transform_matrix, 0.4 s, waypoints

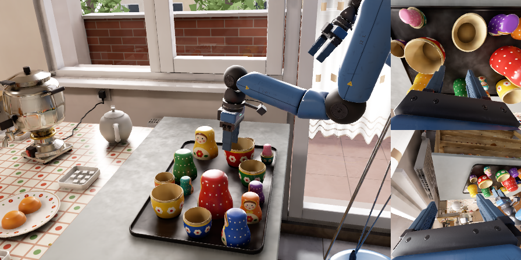R 408 -223 330, 47 39 -79, -64 77 0, 94. L 486 239 131, 9 2 -100, -24 97 0, 51. Base. Camera -123 1113 676, 59 -69 -42, -77 -63 -5
right matrix: -0.606 -0.640 0.471 0.408 -0.506 0.768 0.393 -0.223 -0.614 0.000 -0.790 0.330; gripper: 0.094
left matrix: -0.965 -0.245 0.095 0.486 -0.244 0.970 0.019 0.239 -0.097 -0.004 -0.995 0.131; gripper: 0.051
base: 0.000 0.000 0.000

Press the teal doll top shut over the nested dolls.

right matrix: -0.606 -0.640 0.471 0.408 -0.506 0.768 0.392 -0.223 -0.613 -0.001 -0.790 0.330
left matrix: -0.970 -0.243 0.016 0.543 -0.243 0.970 0.000 0.380 -0.016 -0.004 -1.000 0.100
